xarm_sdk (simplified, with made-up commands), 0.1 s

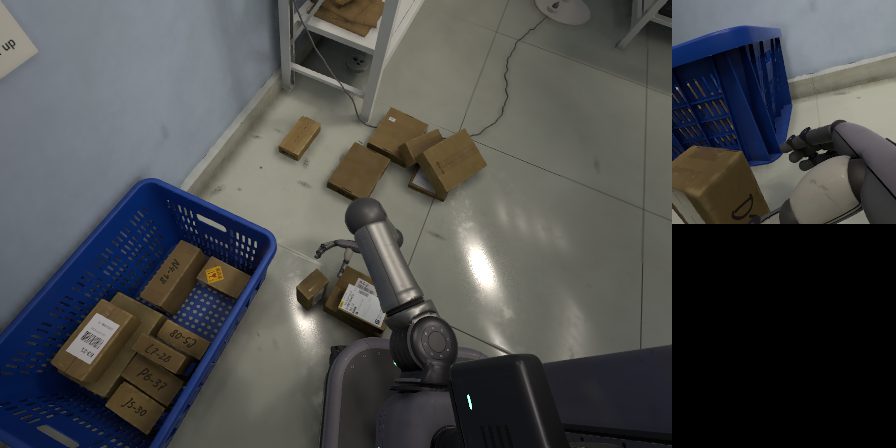R 247 -412 126, 52 75 -41, 82 -57 1, 75, tips 13 -5 105, 17 83 106, 3 83 106, -11 83 103. Base. Camera 288 -52 1104, -5 -45 -89, -99 -9 10
arm.set_servo_cartesian([247.2, -412.3, 125.6, 178.5, -65.6, 56.6])
arm.set_gripper_position(792)
arm.move_thumb(12.7, -4.7, 104.8)
arm.move_index(17.5, 82.9, 105.6)
arm.move_middle(3.1, 83.1, 105.6)
arm.move_ring(-10.8, 83.4, 102.5)
base.move(0.0, 0.0, 0.0)

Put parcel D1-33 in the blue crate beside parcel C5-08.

arm.set_servo_cartesian([243.1, -409.3, 126.2, 179.9, -66.3, 55.9])
arm.move_middle(3.1, 83.2, 105.6)
arm.move_ring(-10.8, 83.6, 102.5)
base.move(-0.1, 0.1, 0.0)
